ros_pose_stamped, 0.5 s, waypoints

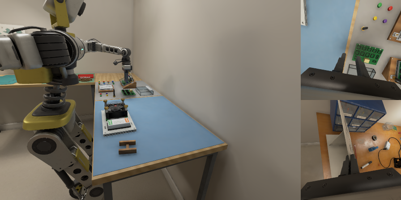R -107 -754 209, -43 -49 -76, -87 -2 50, 3. L 369 350 153, 0 0 -100, -2 100 0, 31. Base. Camera 190 -723 399, 32 88 -36, 94 -33 5
right_pose: {position: {x: -0.1068, y: -0.7541, z: 0.2090}, orientation: {x: 0.713, y: -0.609, z: -0.005, w: 0.347}}
right_gripper: {position: 0.0026}
left_pose: {position: {x: 0.3695, y: 0.3502, z: 0.1529}, orientation: {x: 0.011, y: -1.000, z: -0.001, w: 0.001}}
left_gripper: {position: 0.0312}
base: {forward: 0.0000, left: 0.0000, turn_left: 0.000}

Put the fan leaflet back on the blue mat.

right_pose: {position: {x: -0.0463, y: -0.7537, z: 0.2592}, orientation: {x: 0.710, y: -0.622, z: 0.018, w: 0.329}}
right_gripper: {position: 0.0000}
left_pose: {position: {x: 0.3695, y: 0.3503, z: 0.1529}, orientation: {x: 0.011, y: -1.000, z: -0.001, w: 0.001}}
